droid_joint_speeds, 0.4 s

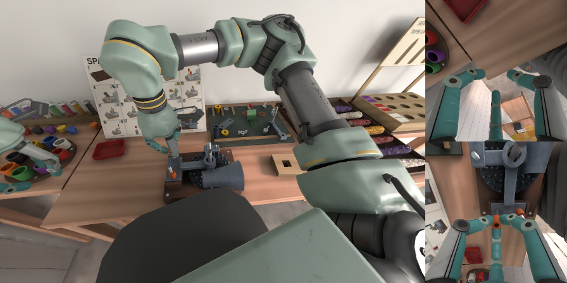R joints 110 16 -87 113 -108 113 107, 383 -15 117, 4 -3 -100, -69 72 -5, 12, tips 0 -14 146, 13 7 146, -12 7 146. L joints 123 55 -100 118 -106 119 -83, 395 268 148, 1 0 -100, -27 -96 -1, 45, tips 0 30 146, 27 -15 147, -26 -16 146. Torso joints 193. Base. Head -22 47. Camera 99 -28 429, 63 -26 -73, -37 -93 0

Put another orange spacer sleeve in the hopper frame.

[-0.12, 0.00, -0.06, 0.08, -0.10, -0.08, 0.10, 1.00, 0.000, 0.000, 0.000, 0.000, 0.000, 0.000, 0.000, 0.000, 0.000, 0.00, 0.00, 0.00, 0.00, 0.00, 0.00, 0.00, 0.68, 0.000, 0.000, 0.000, 0.000, 0.000, 0.000, 0.000, 0.000, 0.000, 0.000, 0.000, 0.000, 0.000, 0.00, 0.00]
